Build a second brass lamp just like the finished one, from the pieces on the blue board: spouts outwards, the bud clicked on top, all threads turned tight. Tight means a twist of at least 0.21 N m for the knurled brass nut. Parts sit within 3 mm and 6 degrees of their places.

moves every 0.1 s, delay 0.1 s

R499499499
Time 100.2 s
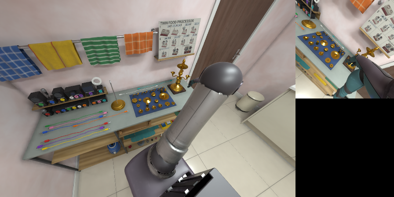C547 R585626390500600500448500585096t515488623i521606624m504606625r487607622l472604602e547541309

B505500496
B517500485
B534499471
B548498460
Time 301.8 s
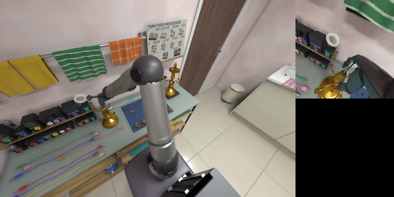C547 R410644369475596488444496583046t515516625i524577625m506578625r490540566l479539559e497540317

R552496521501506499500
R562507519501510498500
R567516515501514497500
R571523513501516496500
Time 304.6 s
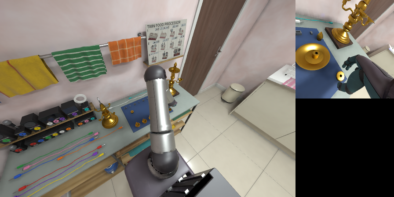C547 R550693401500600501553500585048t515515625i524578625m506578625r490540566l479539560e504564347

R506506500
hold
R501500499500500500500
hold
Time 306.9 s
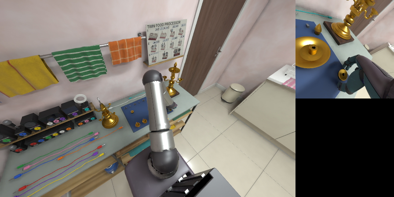C547 R552701402500600500554499584048t515515625i524578625m506578625r490540566l479539560e502573352

Rt500506500i500495500m500495500
hold
Rt500506500i500495500m500495500
Rt500506500i500495500m500495500
Rt500506500i500495500m500495500
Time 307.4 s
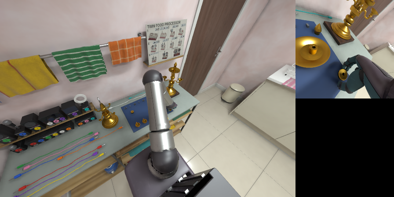C547 R551701402500600500554500584040t515518625i524573625m506573625r490540566l479539560e502573352

Ri500495500m500495500
Rt500506500i500501500m500501500
Rt500507499
Rt500508499
Rt500508499
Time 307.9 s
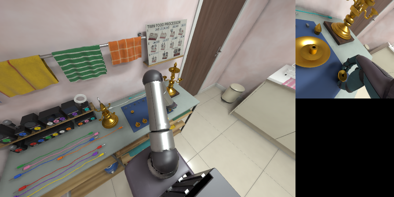C547 R551701402500600500554500584036t515520625i524571625m506571625r490540566l479539560e502573352

Rt500506499i499498500m500498500
Rt500510498i499495499m500496499r500500498l500500498
Rt500513497i499494499m500494498r500500497l501500497
hold
Rr500500497l501501497
Rt501512498r500500497
Rl500500498
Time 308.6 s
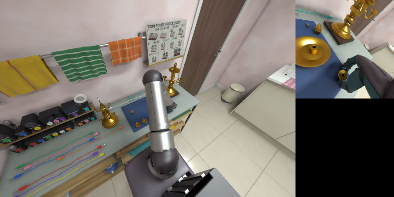C547 R551701402500600500554500584032t515522624i523569625m506569625r490540563l479539556e502573352

Rr500500497l500500498
hold
Rr500501497l500501498
hold
R501497499
R501491499r499501498l500501498
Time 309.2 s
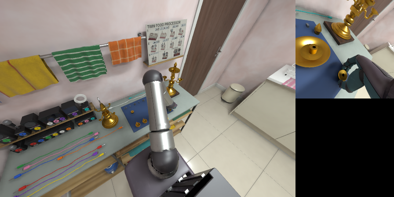C547 R551701402500600500554500584032t515522624i523569625m506569625r490541558l479540553e502573352

R498480499
R492466498500498500500
R478458495500494500500i500495499r500502499
R461456491500489500500
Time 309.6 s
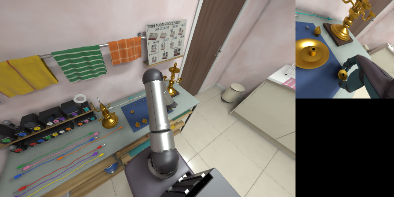C547 R551696401500600501554499584031t515523624i523570625m506570625r490542556l478541551e502569350

R446458488500485500500
R438460486500483500500
R434462485500482500500
R433462485499481500500
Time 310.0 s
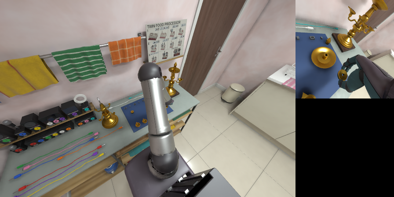C547 R537683399501600501543499590031t515523624i524570625m506570625r490543556l478541551e498556339

R432463485499481500500
R432463485499481500500
R433463485500481500500
R433463485500481500500
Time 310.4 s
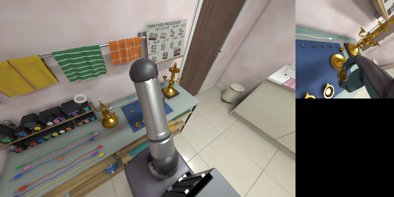C547 R517672394501600500524500597031t515523624i524570625m506570625r490543556l478541551e493546325

R433463485500481500500
R432463485499481500500
R432463485499481500500
R433463485499481500500
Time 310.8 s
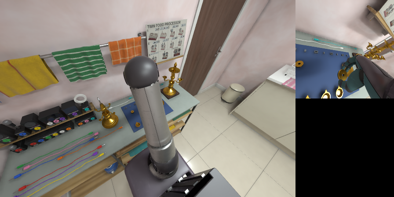C547 R496661390501600500504500600031t515523624i524570625m506570625r490543556l478541551e492538311

R433463485500481500500
R433463485500481501500
R433462485500482501500
R433462485500482501500
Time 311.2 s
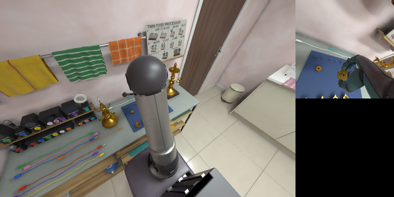C547 R475650386502600500484500599031t515523624i524570625m506570625r490543556l478541551e497533301

R433462485500482500500
R433463485500481500500
R433463485499481500500e508498500
R433463485499481500500
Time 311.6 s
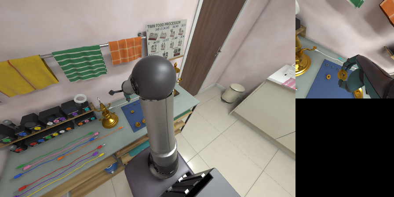C547 R455639381502600500466500594031t515523624i524570625m506570625r490543556l478541551e500531296

R433462485499481500500
R433462485500481500500
R433463485500481501500
R435464485500482501500
